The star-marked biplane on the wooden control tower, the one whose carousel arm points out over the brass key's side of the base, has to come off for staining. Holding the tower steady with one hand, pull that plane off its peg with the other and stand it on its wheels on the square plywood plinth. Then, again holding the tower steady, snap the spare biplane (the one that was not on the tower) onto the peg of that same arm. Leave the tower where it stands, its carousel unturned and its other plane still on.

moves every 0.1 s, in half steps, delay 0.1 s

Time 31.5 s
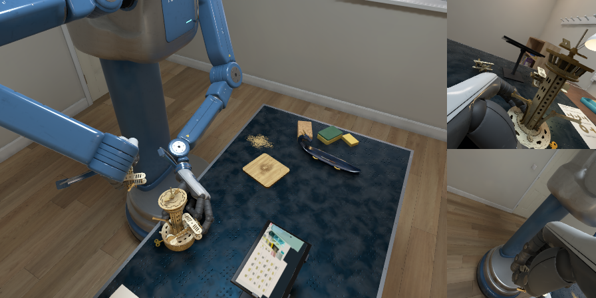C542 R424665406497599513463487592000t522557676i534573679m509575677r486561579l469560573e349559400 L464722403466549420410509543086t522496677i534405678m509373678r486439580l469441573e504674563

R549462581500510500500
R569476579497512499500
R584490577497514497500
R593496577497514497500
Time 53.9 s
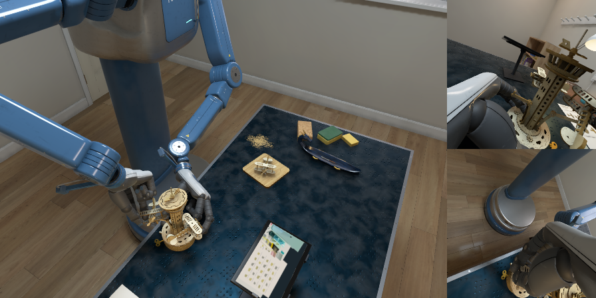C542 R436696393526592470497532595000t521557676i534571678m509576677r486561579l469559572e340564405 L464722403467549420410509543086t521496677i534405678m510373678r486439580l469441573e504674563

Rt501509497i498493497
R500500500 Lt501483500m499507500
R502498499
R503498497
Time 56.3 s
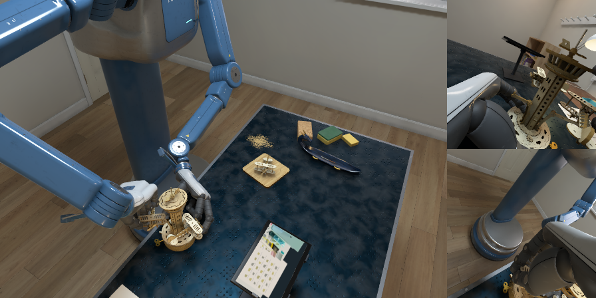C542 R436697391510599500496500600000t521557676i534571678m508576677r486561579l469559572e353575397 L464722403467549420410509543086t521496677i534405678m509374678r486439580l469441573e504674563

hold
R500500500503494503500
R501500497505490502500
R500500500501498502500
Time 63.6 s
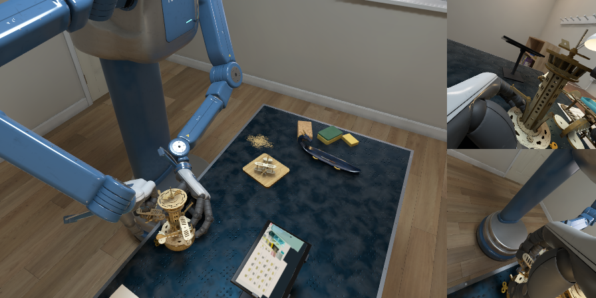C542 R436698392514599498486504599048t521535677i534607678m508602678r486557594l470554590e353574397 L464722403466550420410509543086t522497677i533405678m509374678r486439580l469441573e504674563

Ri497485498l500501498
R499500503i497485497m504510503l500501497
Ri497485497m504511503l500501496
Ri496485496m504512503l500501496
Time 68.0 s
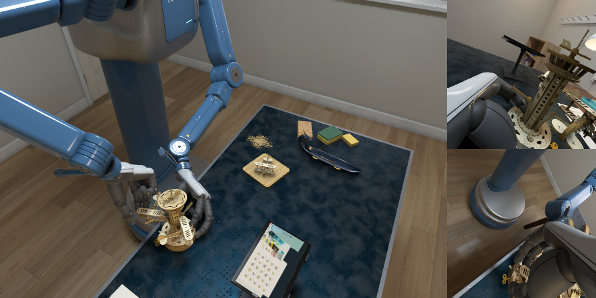C542 R434694398518592465523531592042t521535677i534598678m509599678r486557594l470556585e335560409 L464722403466550420410508543086t522496677i534405679m509374678r486439580l469441573e505674563

R504480509498532481500
R511486504497532479500
R517490499496528482500
R515496500498522486500
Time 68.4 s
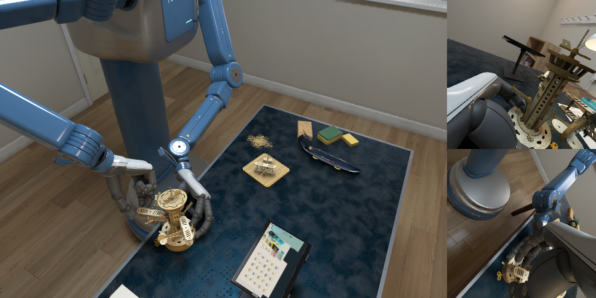C542 R435691400520589459546528584042t521535677i534598678m509598678r486557594l470556585e331556414 L464722403466550420410508543086t522496677i534405679m509374678r486439580l469441573e505674563

R509496500498514490500
hold
hold
hold
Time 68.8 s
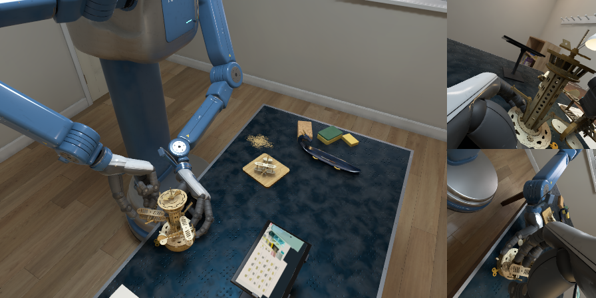C542 R437690399522587456557525578042t521535677i534598678m509598678r486557594l470556585e330554415 L464722403466550420410508543086t522496677i534405679m509374678r486439580l469441573e505674563

R502498504500500500500
hold
hold
R502502504
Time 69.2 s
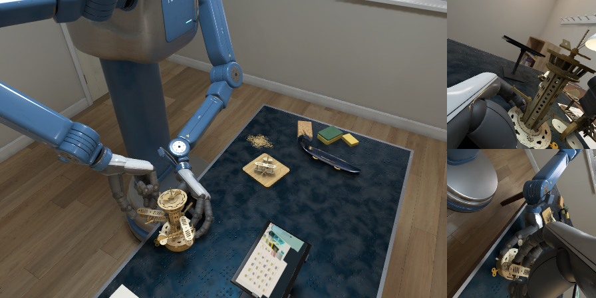C542 R437690399522587456557525578042t521535677i534598678m509598678r486557594l470556585e330554415 L464722403466550420410508543086t522496677i534405679m509374678r486439580l469441573e505674563

R502506504
R502508504
R500508500 Lt500483500i498511497
R500508500
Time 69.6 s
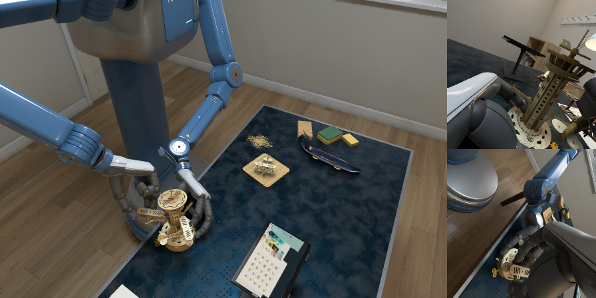C542 R437691399522587456557525578042t521535677i534598678m509598678r486557594l470556585e331555414 L464722403466550420410508543086t522496677i534405679m509374678r486439580l469441573e504674563

R501508502
R499506503
R499506503
R499508503
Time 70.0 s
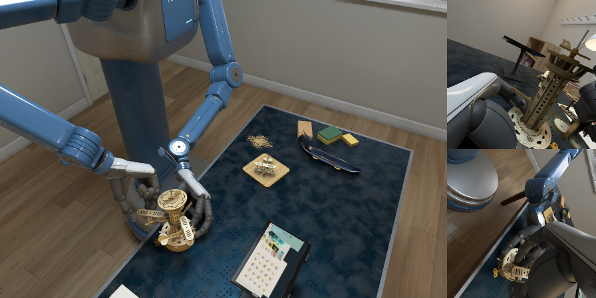C542 R438693399522587456557525578041t521535677i534598678m509596677r486557594l470556585e331556413 L464722403466549420410509543085t522496677i534405679m509374678r486439580l469441573e504674563

R501508502m500504501
hold
Rm500507503
Rm500508503
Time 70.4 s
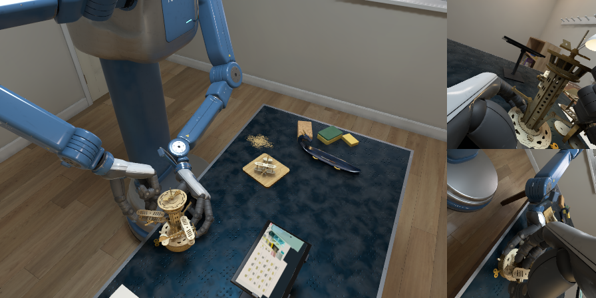C542 R438694399522587456557525578040t521535677i534598678m509594676r486557594l470556585e332556413 L464722403467549420410509543085t522496677i534404679m510374678r486439580l469441573e504674563

Rm501509504
Rm501510504
hold
R499506503m501511505
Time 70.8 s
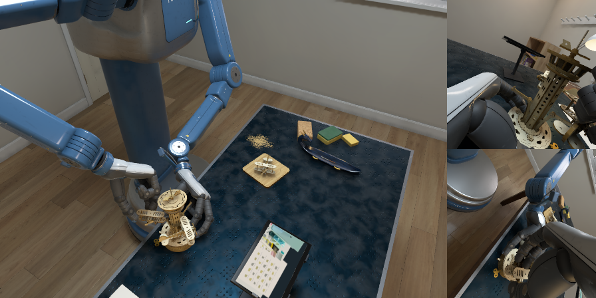C542 R438694399523587456557524578040t521535677i534598678m509594676r486557594l470556585e332556413 L464722403467549420410509543085t522496677i534404679m510374678r486439580l469441573e504674563

R498508501m501512505
R498510501m501513505
R500512500
Rm501514505
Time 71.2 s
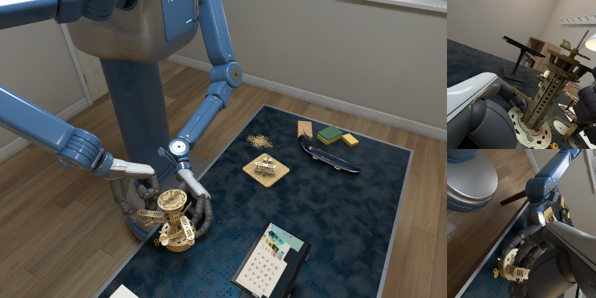C542 R437694399523587456557524578040t521535677i534598678m509594676r486557594l470556585e332556413 L464722403467549420410509543085t522496677i534404679m510374678r486439580l469441573e504674563

Rm501516506
R497512499
Rm502518506
Rm502519506
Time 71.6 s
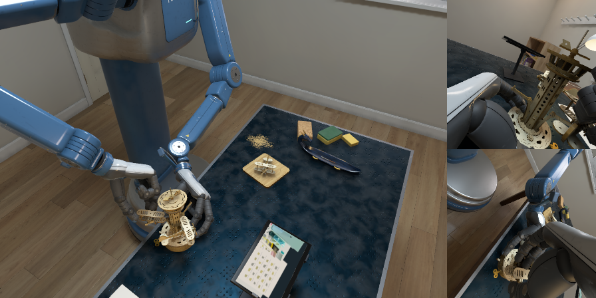C542 R438694399523587457557524578039t521535677i534598678m508594676r486557594l470556585e332556413 L464722403467549420410509543085t522495677i534404679m510374678r486439580l469441573e504674563

Rm502520506
Rm502521507
R499508498m502521507
R498506501m502522507
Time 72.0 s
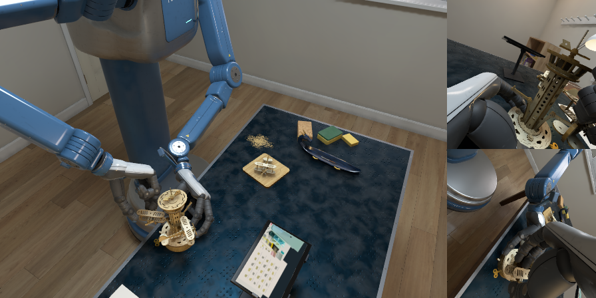C542 R438694399524587456557524578040t521535677i534598678m509594676r486557594l470556585e332556413 L464722403467549420410509543085t522495677i534404679m510374678r486439580l469441573e504674563

R498504501m502522507
R500502500m502522506
R500500500m501522506
R501498502
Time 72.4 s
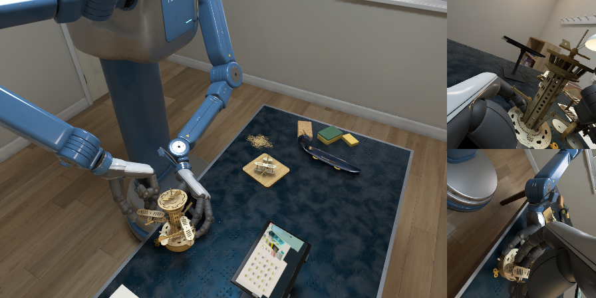C542 R437693399523587456558524578041t521535677i534598678m509597678r486557594l470556585e331556413 L464722403467550420410509543085t522495677i534404679m509374678r486439580l469441573e504674563

R501496502
R503496501
Rm500516503
Rm500513502
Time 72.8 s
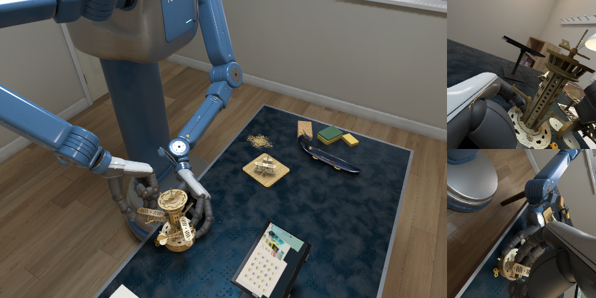C542 R437692399522587456557524578044t521535677i534598678m510604680r486557594l470556585e331555414 L464722403466550420410509543085t522495677i534404679m509373678r486439580l469441573e505674563

Rm500511502
Rm500509502
Rm499508502
Rm499506501
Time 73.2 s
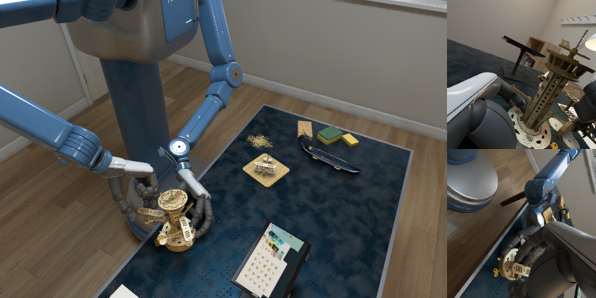C542 R437692399522587456557525578045t521535677i534598678m510605680r486557594l470556585e331555414 L464722403466550420410509543085t522495677i534404679m509373678r486439580l469441573e505674563

Rm499505501 Lt500486500i499510497m500506500
Rm500504501 L499498503t500494500i499504499m500502500
Rm500503501 L499496503t500501500i500499500m500499500
Rm500502501 L499496503500500500500
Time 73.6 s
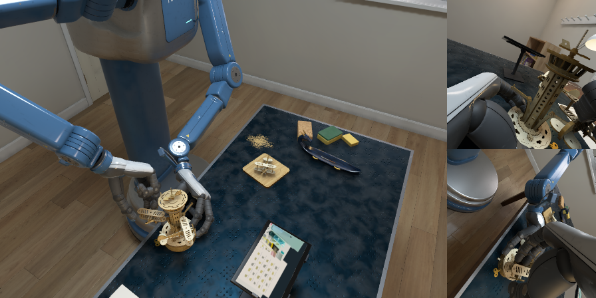C542 R437692399522587456557525578045t521535677i534598678m509604679r486557594l470556585e331555414 L464722403467550420410509543086t522495677i534404679m509373678r486439580l469441573e504674563

Rm500501501 Lt500501500i500499500
Rm500501500 Lt500501500i500499500m500499500
Rm499500500 Lt500502500i500497500m500498500
Lt500506500i500492500m500494500r500501502l500501502
